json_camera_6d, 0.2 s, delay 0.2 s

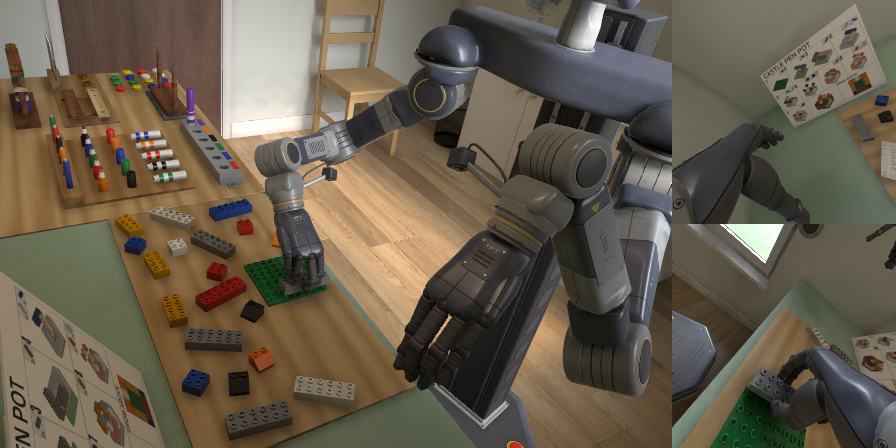R -62 103 1049, -11 83 55, 49 53 -69, 26, tips 15 27 124, 23 68 125, 7 68 125, -10 43 56, -22 42 51. L 117 131 607, -12 82 55, 74 -30 60, 96, tips 15 12 123, 21 -106 124, 4 -106 125, -13 -107 122, -28 -104 102. Base. Camera 718, 12 -82 -55
{"right": {"position": [-0.062, 0.103, 1.049], "rotation": [0.865, -0.196, 0.461, 0.489, 0.528, -0.694], "gripper": 0.026, "thumb": [0.015, 0.027, 0.124], "index": [0.023, 0.068, 0.125], "middle": [0.007, 0.068, 0.125], "ring": [-0.010, 0.043, 0.056], "little": [-0.022, 0.042, 0.051]}, "left": {"position": [0.117, 0.131, 0.607], "rotation": [-0.665, -0.479, 0.573, 0.738, -0.301, 0.604], "gripper": 0.096, "thumb": [0.015, 0.012, 0.123], "index": [0.021, -0.106, 0.124], "middle": [0.004, -0.106, 0.125], "ring": [-0.013, -0.107, 0.122], "little": [-0.028, -0.104, 0.102]}, "base": [0.000, 0.000, 0.000]}

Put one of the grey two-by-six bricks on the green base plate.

{"right": {"position": [-0.063, 0.110, 1.052], "rotation": [0.865, -0.195, 0.462, 0.490, 0.528, -0.693], "gripper": 0.011, "thumb": [0.017, 0.053, 0.115], "index": [0.022, 0.055, 0.121], "middle": [0.006, 0.056, 0.120], "ring": [-0.011, 0.042, 0.056], "little": [-0.021, 0.041, 0.051]}, "left": {"position": [0.117, 0.131, 0.607], "rotation": [-0.665, -0.479, 0.573, 0.738, -0.301, 0.605], "gripper": 0.096, "thumb": [0.015, 0.012, 0.123], "index": [0.021, -0.106, 0.124], "middle": [0.004, -0.106, 0.125], "ring": [-0.013, -0.107, 0.122], "little": [-0.028, -0.104, 0.102]}, "base": [0.000, 0.000, 0.000]}
